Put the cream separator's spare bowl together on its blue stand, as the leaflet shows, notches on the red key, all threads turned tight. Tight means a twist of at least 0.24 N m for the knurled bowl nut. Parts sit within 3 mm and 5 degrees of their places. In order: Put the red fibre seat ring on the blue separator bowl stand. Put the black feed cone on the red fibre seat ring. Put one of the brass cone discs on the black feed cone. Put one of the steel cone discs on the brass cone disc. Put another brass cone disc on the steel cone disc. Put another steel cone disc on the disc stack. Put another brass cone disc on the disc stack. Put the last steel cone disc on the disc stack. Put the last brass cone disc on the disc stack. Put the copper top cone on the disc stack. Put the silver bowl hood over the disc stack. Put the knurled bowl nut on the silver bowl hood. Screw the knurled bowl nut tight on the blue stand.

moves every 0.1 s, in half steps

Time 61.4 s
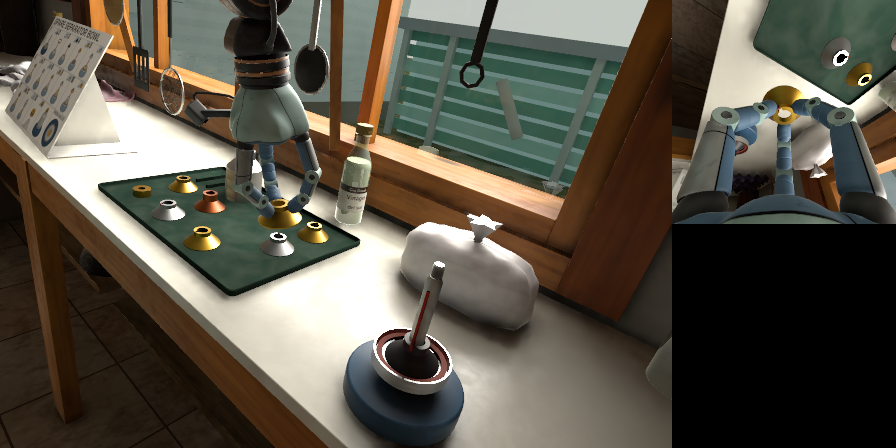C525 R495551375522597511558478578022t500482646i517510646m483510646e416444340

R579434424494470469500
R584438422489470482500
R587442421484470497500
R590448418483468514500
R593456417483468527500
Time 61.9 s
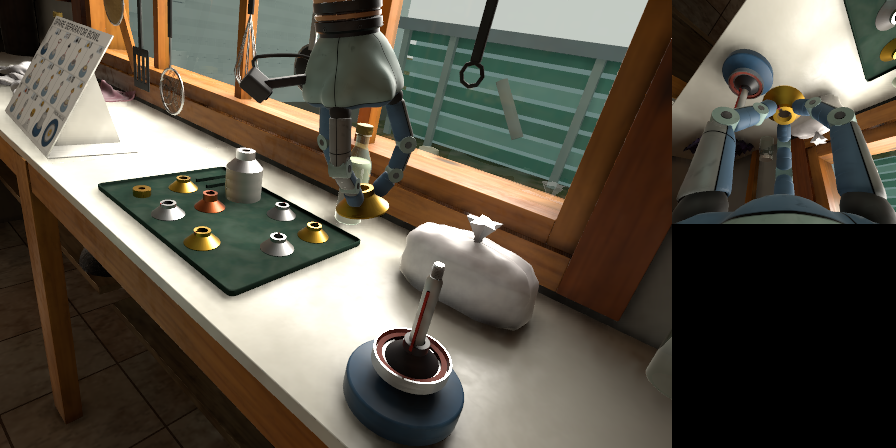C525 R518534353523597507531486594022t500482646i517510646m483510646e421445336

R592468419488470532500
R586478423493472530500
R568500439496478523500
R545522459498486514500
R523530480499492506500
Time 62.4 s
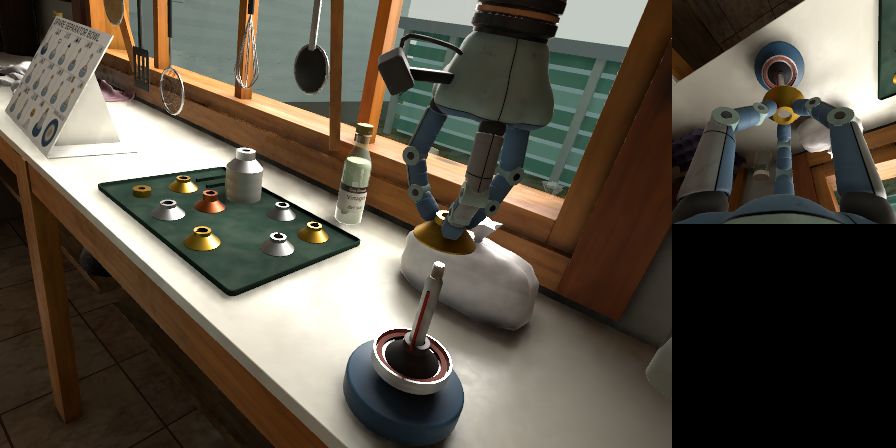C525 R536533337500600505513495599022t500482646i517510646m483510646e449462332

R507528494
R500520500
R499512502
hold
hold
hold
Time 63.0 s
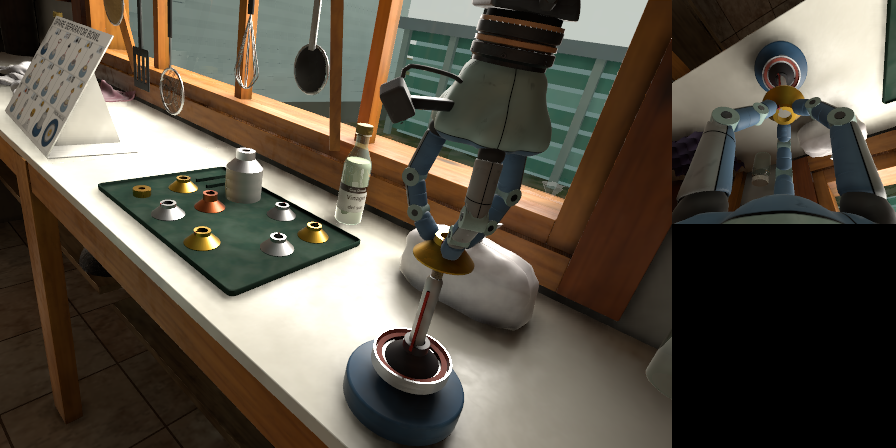C525 R536537337500600505512495599022t500482646i517510646m483510646e451463332

R498514499498500499500
R498530499
R500534500
R500534500
R500532500
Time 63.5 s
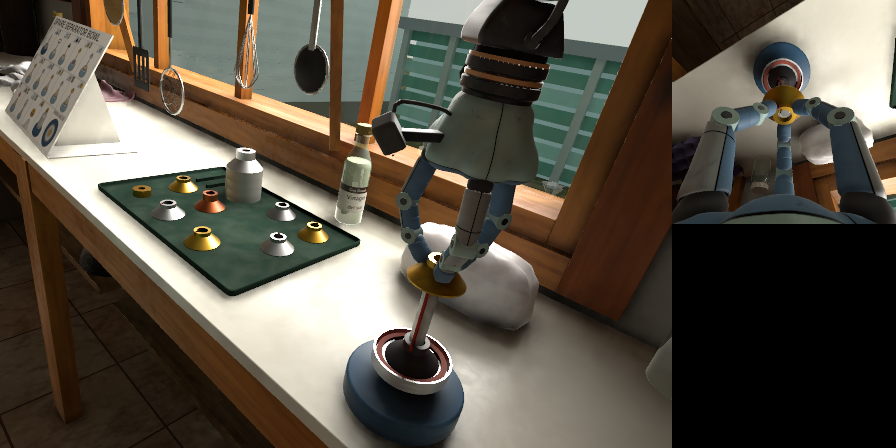C525 R536544337500600504512496599022t500482646i517510646m483510646e452464332

R500532500
R500532500
R500534500
R500542500
R500548500
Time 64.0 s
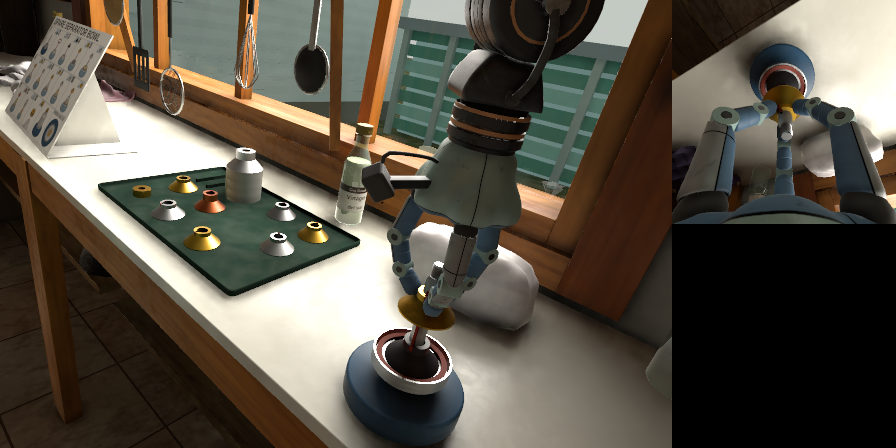C525 R536554337500600504512496599022t500482646i517510646m483510646e454466333

R500550500
R500548500
R498536499
R500522500t500504499i492496497m506495497
R500512500
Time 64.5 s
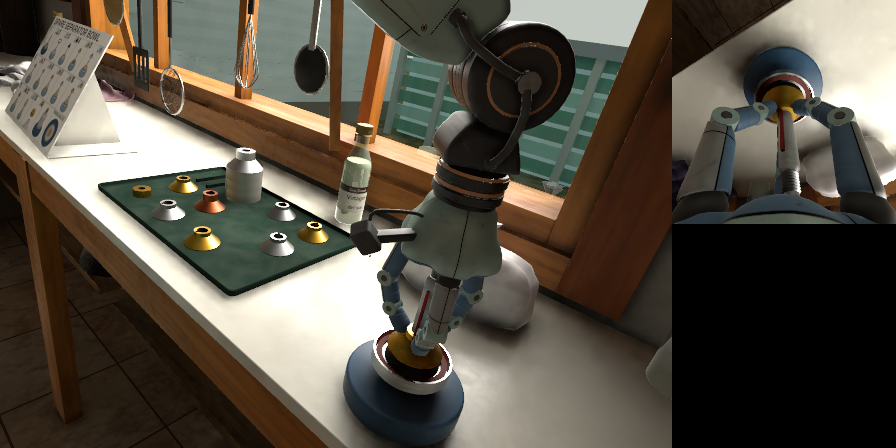C525 R536565337500600504512496599022t500482646i517510646m483510646e457469333

R500506500
R500502500
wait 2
Rt500503499i496498498m504498498
Rt500501500i500500501m501500500
Rt500498500i502501500m498501500
Rt500495500i504502500m496502500
hold
Rm498501500
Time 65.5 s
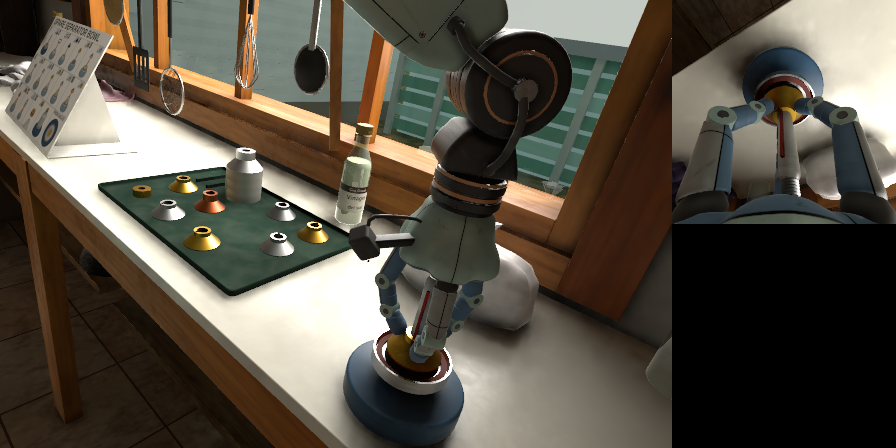C525 R536566337500600504512496599030t500477647i520512647m479511646e457469333

Rt500498500
hold
R500492500t500496500i503502500m498502500
R500476500t500497500
R500452500
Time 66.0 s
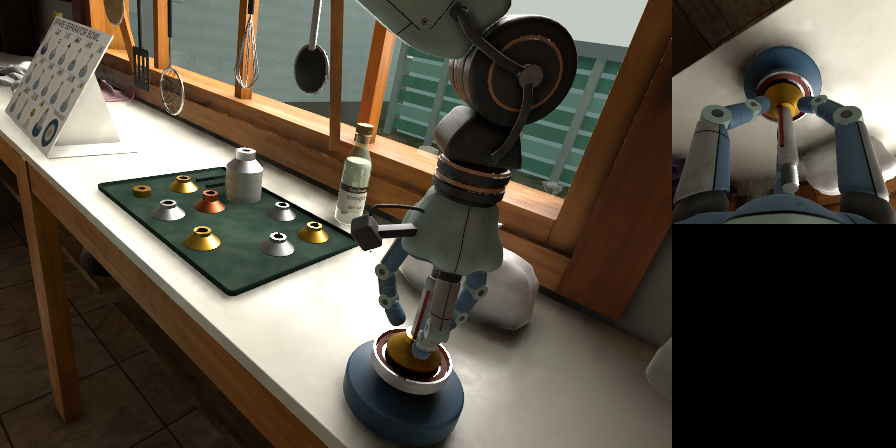C525 R536562337500600504512496599037t500473647i523514647m477513646e456469333

R500424500
R500404500500504500500
R500394500500514500500
R496408509500524500500
R488438521500530496500
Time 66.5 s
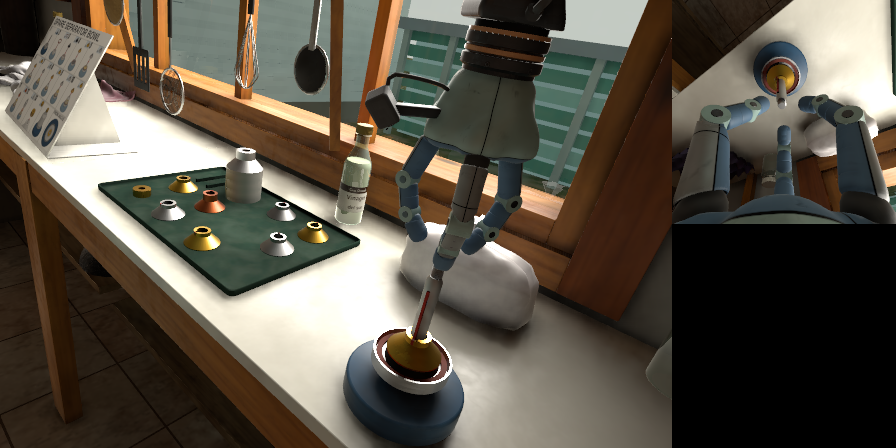C525 R536537338502600504525496597038t500473647i523514647m477513646e450462333

R475472539501536489500
R463496558503542484500
R456510568507548479500
R452516572513552477500
R451520574517552477500
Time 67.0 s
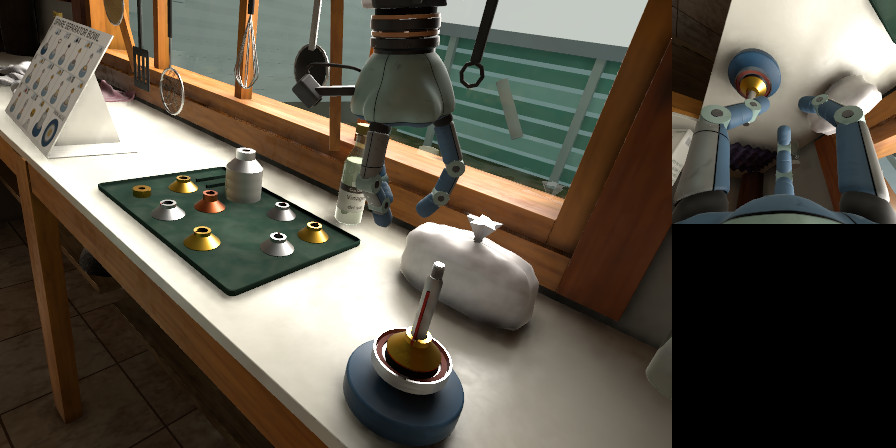C525 R525538355522597506562481576038t500473647i523514647m477513646e433451337

R451522574522552477500
R450526576525552483500
R449528578528552491500
R451532579529554500500
R453536575525554512500
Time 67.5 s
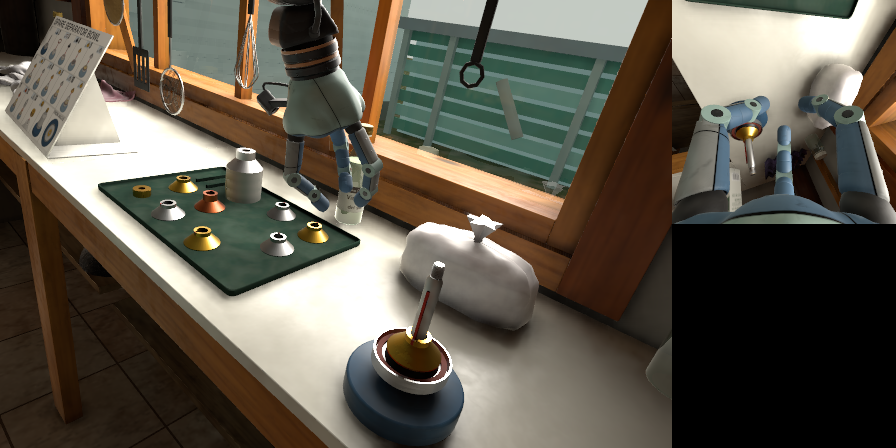C525 R512546376536592513587462530038t500473647i523514647m477513646e420445340

R455540574518552524500
R458540573513550530500
R461540570507550532500
R462540568502552534500
R463542567498552532500
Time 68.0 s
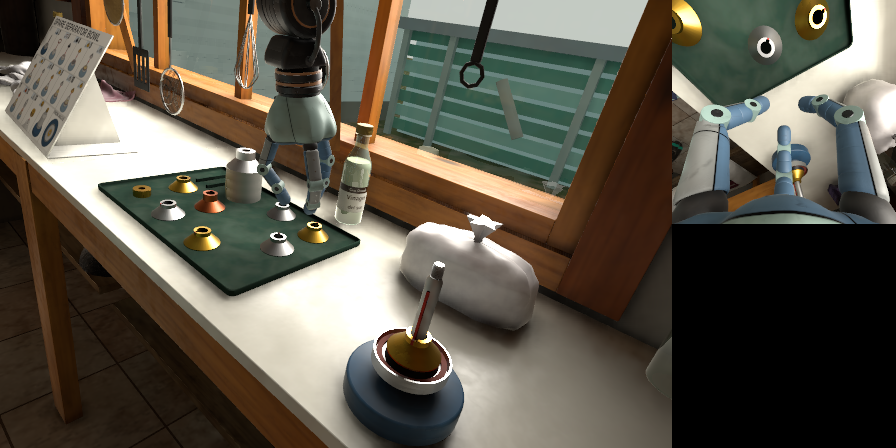C525 R500557396514599507598488481038t500473647i523514647m477514646e428450350

R465542563495548526500
R469546554494540519500
R475552541494532513500
R483550527496520509500
R492540512
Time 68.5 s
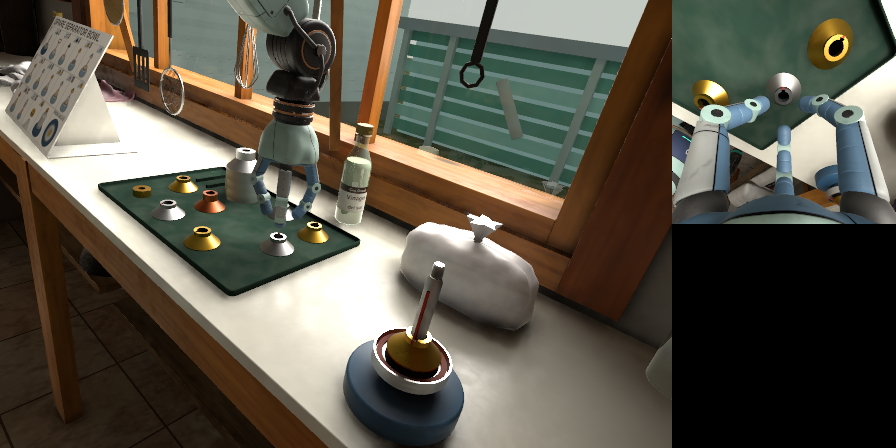C525 R493570407500600500589500454038t500473647i523514647m477514646e436459362

R498526504500502500500
R500512500
R500506500
hold
hold
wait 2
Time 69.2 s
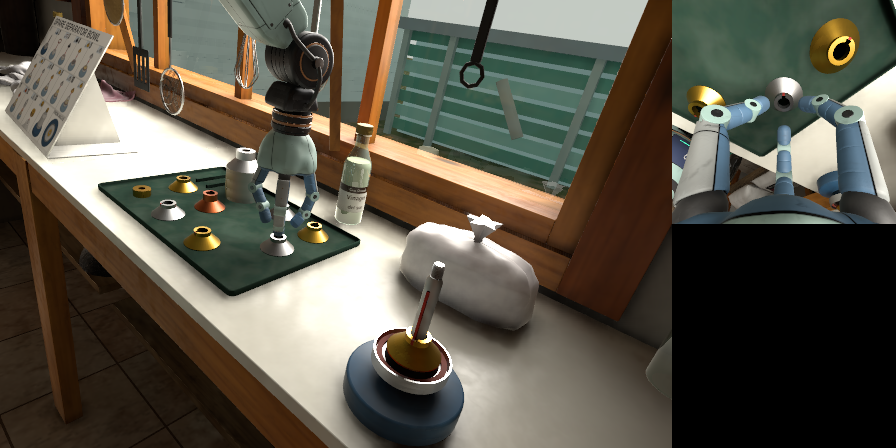C525 R493573407501600500588499453038t500473647i523514647m477514646e438461363

hold
R498514499501500503500
R498528499
R500534500
R502528501
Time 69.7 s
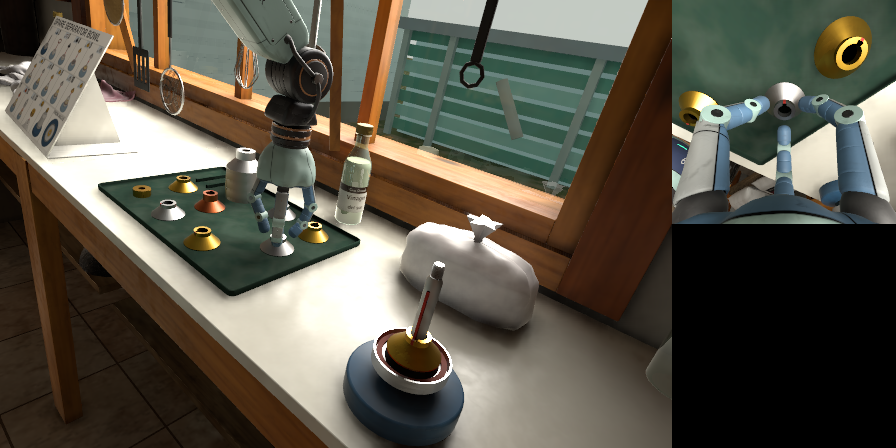C525 R492579407499600500588501453038t500473647i523514647m477514646e440463364

R500516500
hold
hold
Rt500506500i495497500m504498501
hold
Rt500506500i495497500m504497500
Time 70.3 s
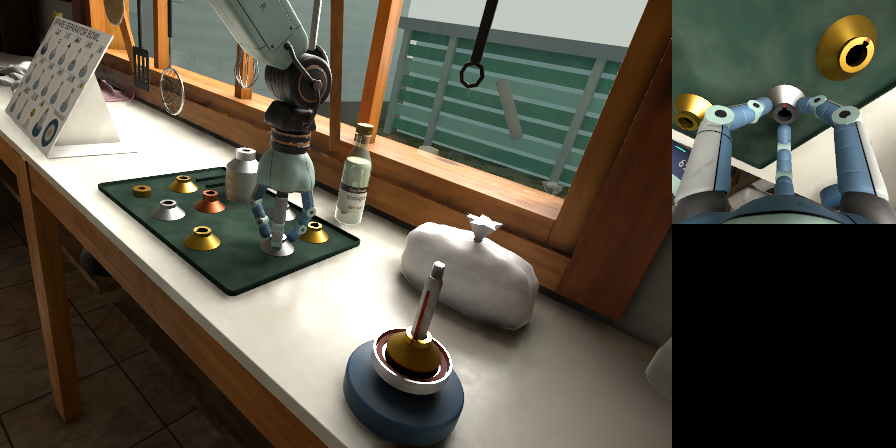C525 R492580407499600500588501453031t500477647i520512647m479512647e440464365

Rt500506500i495497500m505497500
Rt500505500i495497500m505497500
Rt500501500i499499500m505497500
Rt500503499i496497498m504498498
Rt500507496i491494495m508496495
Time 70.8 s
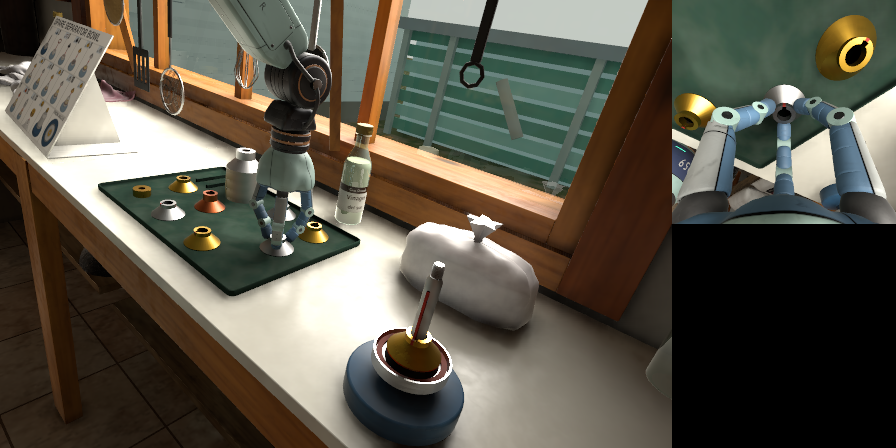C525 R492580407500600500588501453024t500480647i518511648m483510648e440464365

Rt500506498i493496497m505497497
Rt500505498
R500498500t500505498i493496497
R500494500
R500488500i495496497
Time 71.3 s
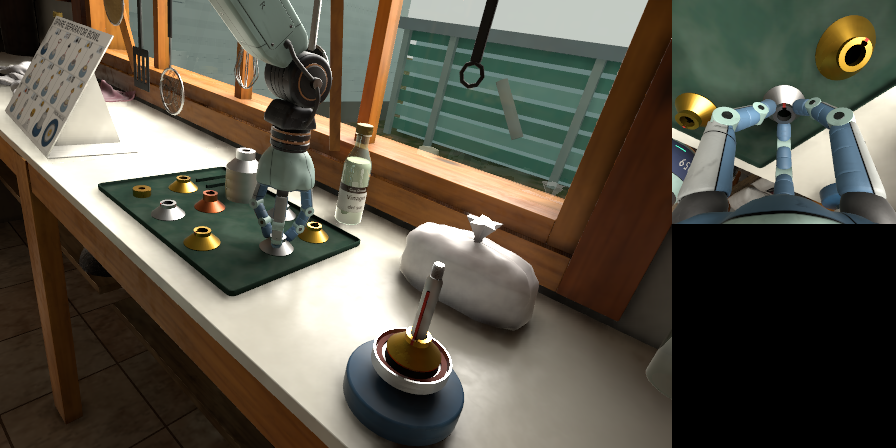C525 R492579407500600500588501453023t500481647i517510647m483510647e440463364

R500480500
R500476500
R500476500
R500480500
R500488500
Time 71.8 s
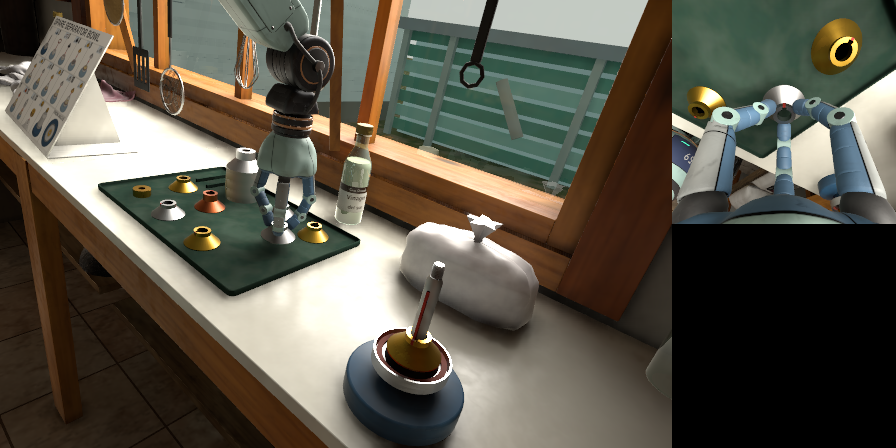C525 R492574407500600500588501453023t500481647i517510647m483510647e438461363

hold
hold
hold
R501484498501498498500
R502464495502494496500
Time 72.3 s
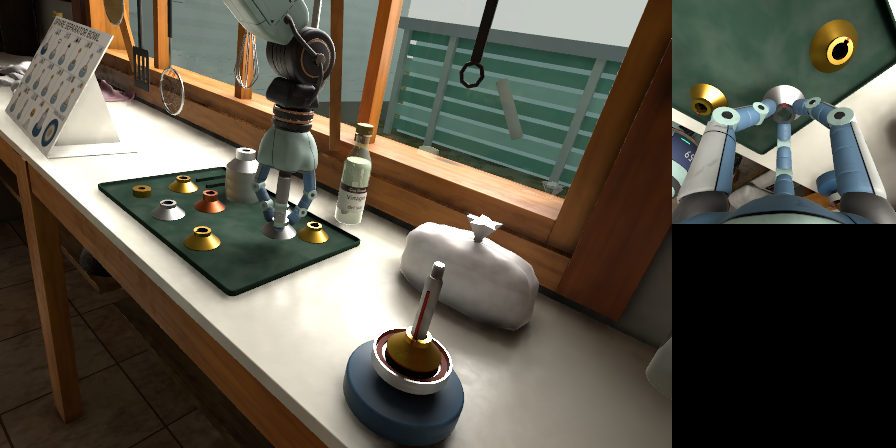C525 R493570407500600501589500455023t500481647i517510647m483510647e437460362

R510450483505480494500
R519444469507464490500
R526446457505452485500
R530452450505444480500t500505498i494496498m505496498
R530458448502444477500t500506497i493496497m506496497
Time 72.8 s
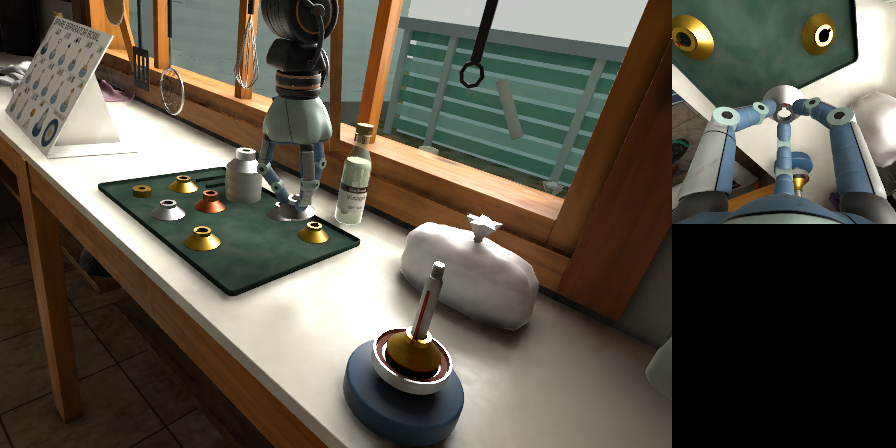C525 R499557397513599508599488493022t500481647i517510647m483510647e430452352

R529460447499444473500m507495496
R529464445497444472500t500504498i495497498m505497498
R531464446494446471500
R533466447488446473500
R532466444485446475500
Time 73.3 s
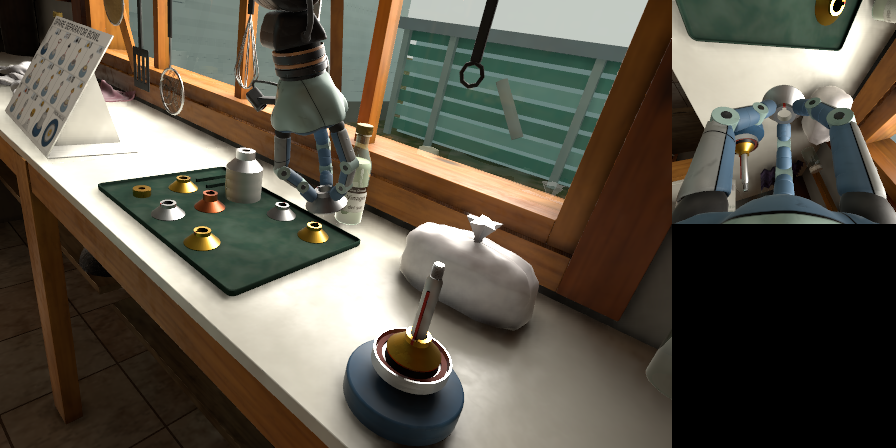C525 R508546382532594514583465544023t500481646i517510647m483510647e421446343

R535466443480446480500t500505498i495496497m506496497
R535466443476446485500t500506498i494496497
R537468442472444494500i493495497m507495497
R540470441471444500500
R540472441473446507500
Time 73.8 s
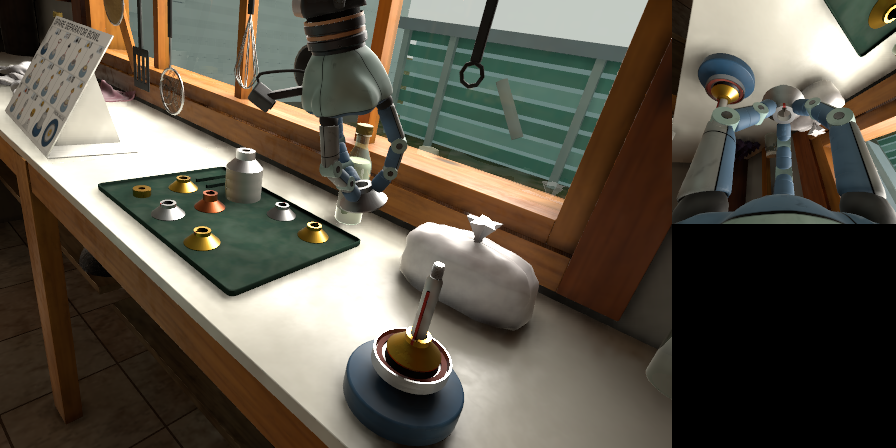C525 R518538366532594510545475585022t500481647i517510647m483509647e421445339

R537474442473446512500
R537476442475444515500
R539480443480444520500
R539482443484446521500
R539484443487446518500
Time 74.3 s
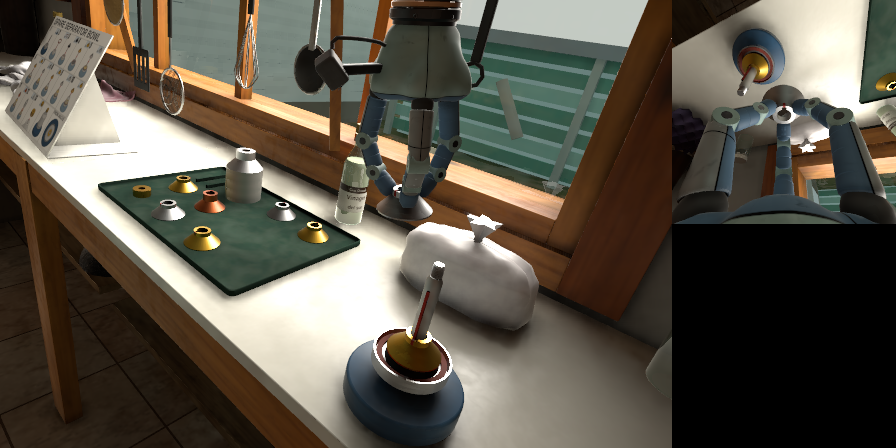C525 R528531350512599504497497600022t500481647i517510647m483509647e435452337

R536486444490448517500
R535490448493452515500
R530506454497462512500
R525522461498472510500
R515530476499484506500
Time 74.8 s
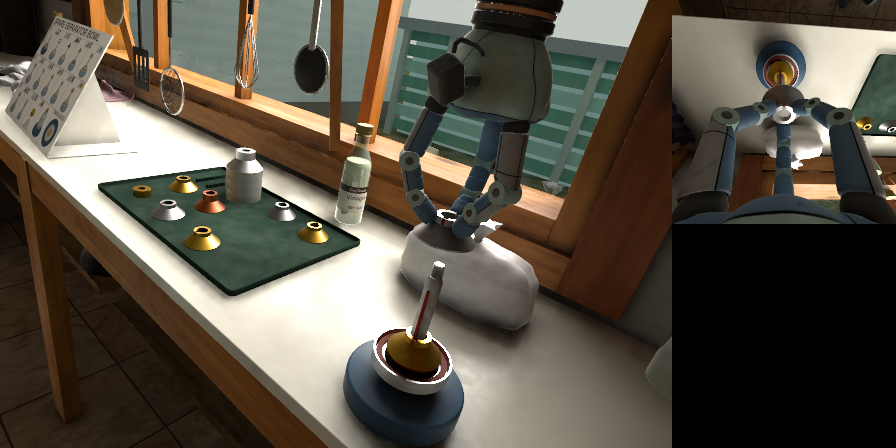C525 R536533337499600501462498592022t500481647i517510647m483509647e450463333

R506528492
R500518500501498498500t500505498i496497498m505497497
R499508502
R500504500
Rm505497498
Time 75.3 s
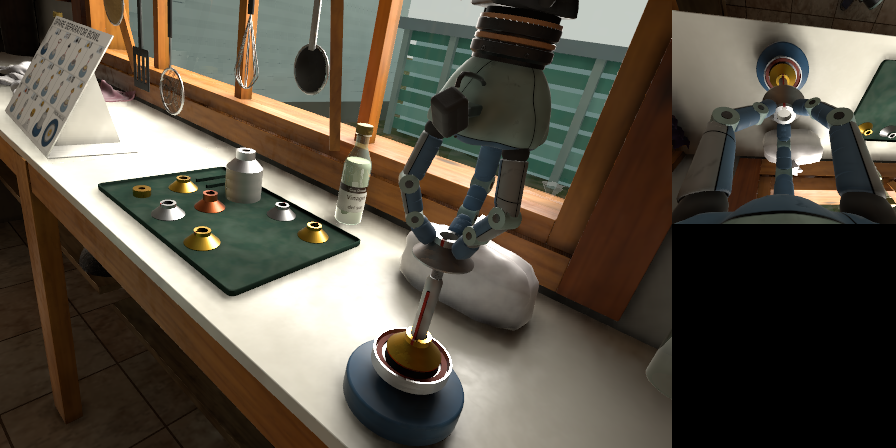C525 R536537337499600502460498592022t500481647i517510647m483509646e451464333

hold
hold
R500512500499500502500
R502526501498500504500
R502534501498500504500
R500532500
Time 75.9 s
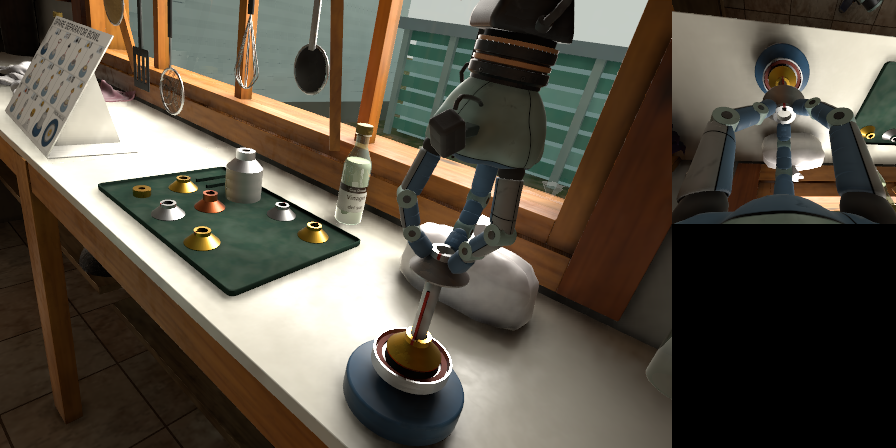C525 R537540337498600501460498592022t500481647i517510647m483510647e453466333

R499532497
R498530499
R500530500
R500532500
R500536500
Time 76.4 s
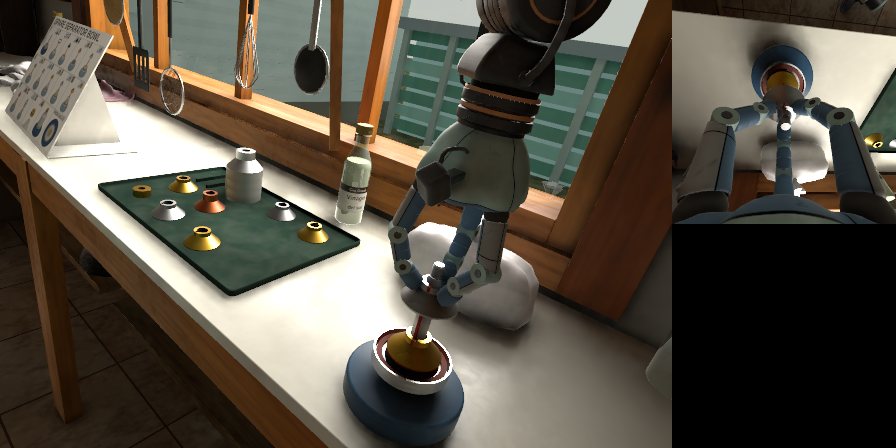C525 R537550337497600501460498592022t500481647i517510647m483510647e455467333

R500544500
R500546500
R500542500
R500532500
R500522500
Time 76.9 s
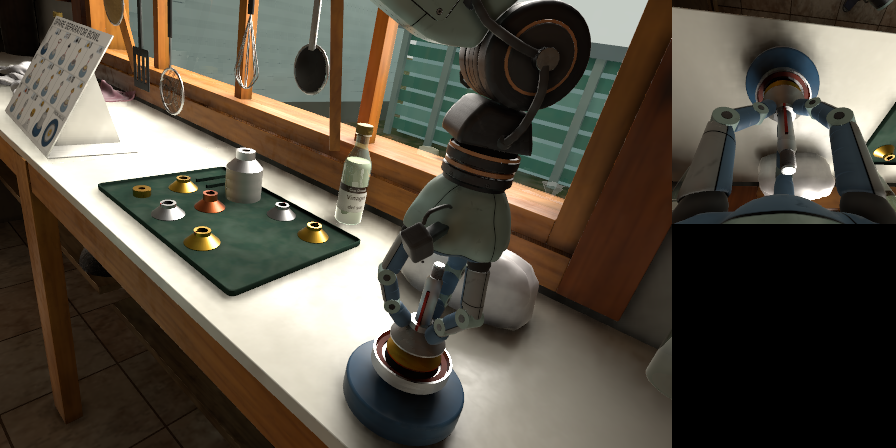C525 R537561337497600501460498592022t500481647i517510647m483510647e457470333

R500512500
R500506500
hold
hold
Rt500503498i496497498m503497498
Rt500501500i499499500m501499500
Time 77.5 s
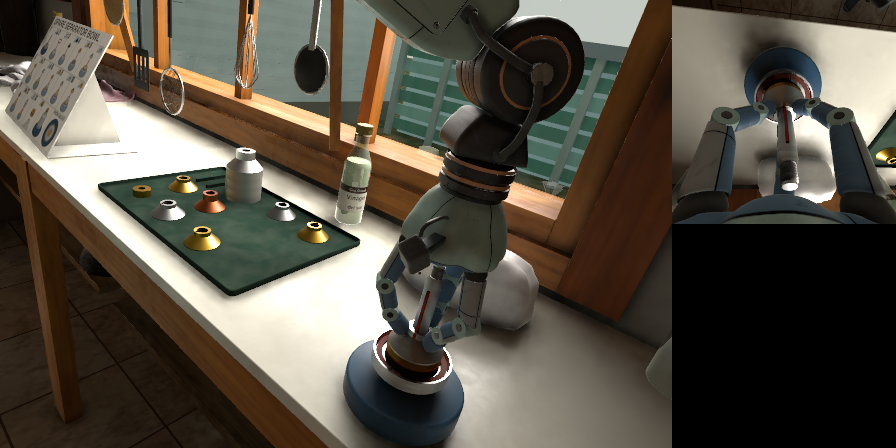C525 R537563337497600501460498592023t500481647i517510647m483510647e458471334

Rt500499500i501501500m499501500
Rt500497500i503502500m497502500
Rt500495500i504502500m496503500
Rm497502500
Ri502501500
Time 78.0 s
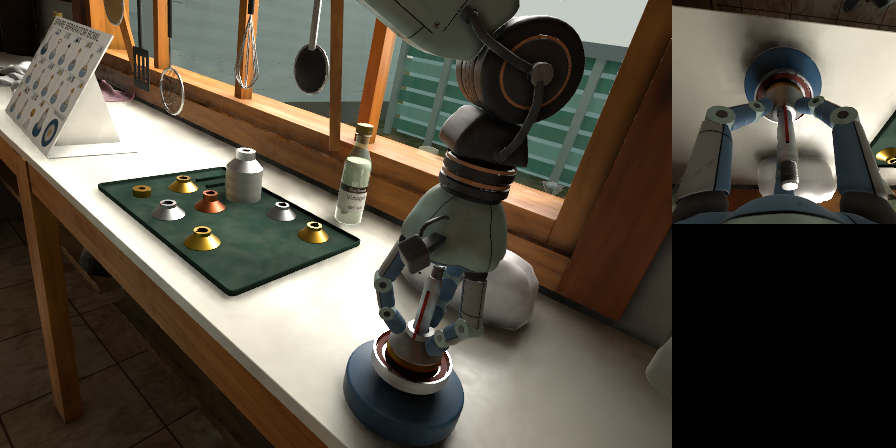C525 R537563337497600501460498592032t500476647i521512647m479512647e458471333

hold
R500498500t500497500i503501500m497501500
R500484500
R500466500m498501500
R500440500
R500420500
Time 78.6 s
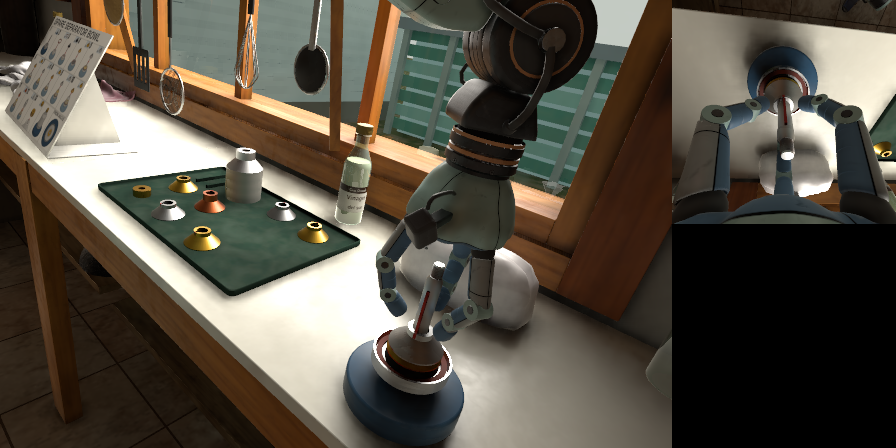C525 R537556337497600501460498592038t500473647i524513647m476513647e456468333

R497402501500502500500
R492398507501506498500
R473422525501510492500
R450458543501512483500
R428486562504516473500
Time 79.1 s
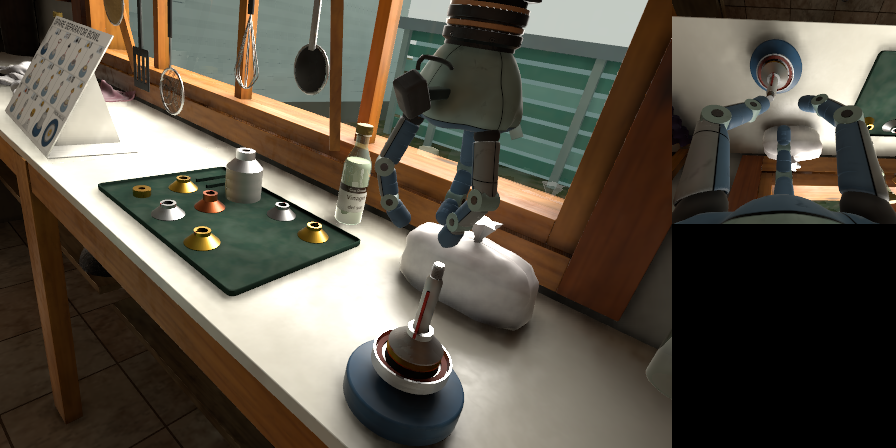C525 R531534342505600502467500594039t500473647i524513647m476513647e443457335

R412504577509518467500
R404516579514518465500
R404522579516518465500
R408524577517518477500
R407528578520518489500
